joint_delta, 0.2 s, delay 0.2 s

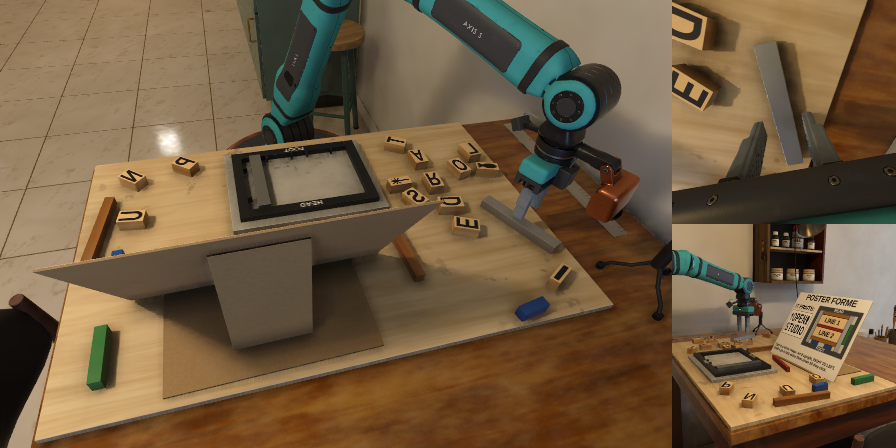R joints -44 19 86 0 75 2, 617 545 67, 0 0 -100, -67 74 0, 40. Camera 1215 202 593, -70 -2 -71, -6 100 3

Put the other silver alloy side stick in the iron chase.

R500505522500472500500
